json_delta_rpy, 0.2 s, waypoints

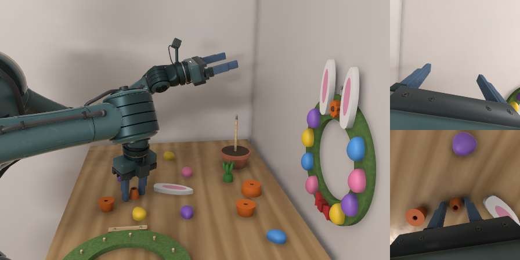R 377 155 814, -8 15 -99, 89 46 0, 43. L 682 262 1146, 97 -8 23, -7 -100 -4, 110. Base. Camera 291 -760 1317, 26 91 -33, 96 -28 0

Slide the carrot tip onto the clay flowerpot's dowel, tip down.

{"right": {"position": {"x": 0.7, "y": 0.0, "z": -0.9}, "rotation": {"roll": 0.3, "pitch": -0.3, "yaw": 0.1}, "grip": 0.35}, "left": {"position": {"x": 0.5, "y": -0.5, "z": 0.5}, "rotation": {"roll": -0.3, "pitch": -0.3, "yaw": -0.2}}, "base": {"forward": -0.3, "left": 0.3, "turn_left": 0.0}}
